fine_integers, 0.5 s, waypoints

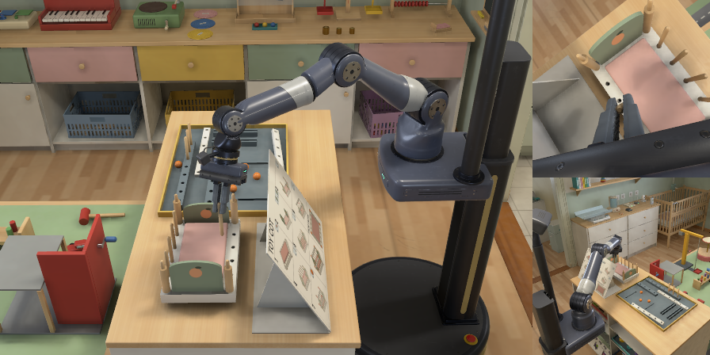R 654 398 215, 15 39 -91, 93 -36 -1, 9. Base. Camera 522 1645 1196, 1 -81 -58, -100 1 -2
65406,39847,21542,-23453,-16126,-5124,855,0,0,0

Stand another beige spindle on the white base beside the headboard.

63283,46471,15059,-21691,-17938,-4778,0,4,-16,0
